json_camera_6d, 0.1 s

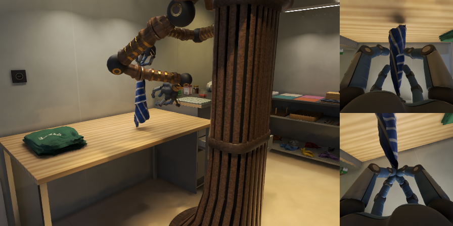R -211 -349 1709, -44 67 59, -84 -55 0, 1, tips 0 -13 173, 11 1 172, 0 8 171, -8 -2 171. L -76 -93 1648, -61 39 69, -22 75 -62, 60, tips 0 40 179, 40 0 179, 0 -39 179, -40 0 179. Base. Camera 1319, 0 -98 -22
{"right": {"position": [-0.211, -0.349, 1.709], "rotation": [-0.325, 0.496, -0.805, -0.835, -0.550, -0.002], "gripper": 0.001, "thumb": [0.000, -0.013, 0.173], "index": [0.011, 0.001, 0.172], "middle": [0.000, 0.008, 0.171], "ring": [-0.008, -0.002, 0.171]}, "left": {"position": [-0.076, -0.093, 1.648], "rotation": [0.761, 0.531, 0.372, -0.223, 0.753, -0.619], "gripper": 0.060, "thumb": [0.000, 0.040, 0.179], "index": [0.040, 0.000, 0.179], "middle": [0.000, -0.039, 0.179], "ring": [-0.040, 0.000, 0.179]}, "base": [0.000, 0.000, 0.000]}

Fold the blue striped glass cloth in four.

{"right": {"position": [-0.208, -0.349, 1.712], "rotation": [-0.397, 0.445, -0.803, -0.803, -0.592, 0.069], "gripper": 0.000, "thumb": [0.000, 0.006, 0.160], "index": [-0.017, 0.000, 0.150], "middle": [0.000, -0.018, 0.150], "ring": [0.017, 0.000, 0.150]}, "left": {"position": [-0.078, -0.090, 1.647], "rotation": [0.761, 0.531, 0.372, -0.223, 0.753, -0.619], "gripper": 0.060, "thumb": [0.000, 0.040, 0.179], "index": [0.040, 0.000, 0.179], "middle": [0.000, -0.040, 0.179], "ring": [-0.040, 0.000, 0.179]}, "base": [0.000, 0.000, 0.000]}
